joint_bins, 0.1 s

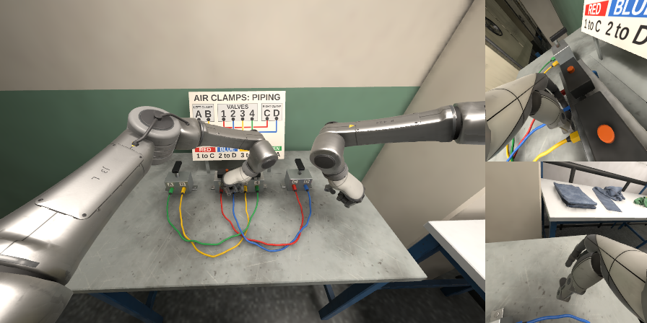R joints 93 68 -103 109 -96 95 12, 519 -345 113, 33 -7 -94, -58 -80 -14, 14, tips 16 29 123, 18 72 124, 6 47 80, -11 44 71. L joints 93 16 -102 63 -91 98 -22, 615 25 33, 6 0 -100, 6 -100 0, 0, tips 18 -39 121, 19 -62 122, 7 -49 68, -11 -47 61. Torso joints 719. Base. Camera 140 -4 579, 78 -2 -63, -2 -100 0

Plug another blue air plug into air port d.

128 128 128 128 128 128 128 34 128 128 128 128 128 128 128 128 128 128 128 128 128 127 128 126 128 128 127 0 128 128 128 128 128 128 128 128 128 128 128 128 128 128 128 128
